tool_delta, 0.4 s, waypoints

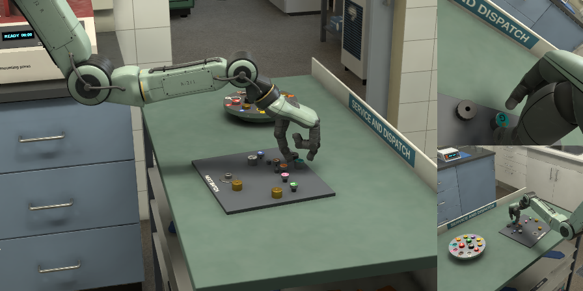R 173 716 1596, 5 100 0, 100 -5 -1, 17, tips 19 31 149, 21 82 150, 8 52 89, -13 48 79. Base. Camera 1640, -1 39 92, 100 3 0

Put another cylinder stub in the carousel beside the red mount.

R500500510500500500499t501500500i500499500m500500500r500500499 B501500500
